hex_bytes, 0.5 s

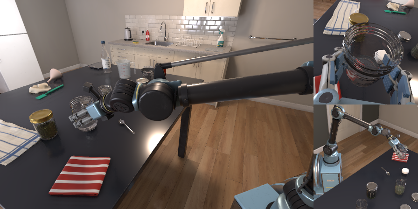R -282 353 521, -75 54 39, 48 3 88, 78. Camera 514, 0 50 86, 100 0 0

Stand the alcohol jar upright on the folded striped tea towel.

49C43C6888D37FF72F738
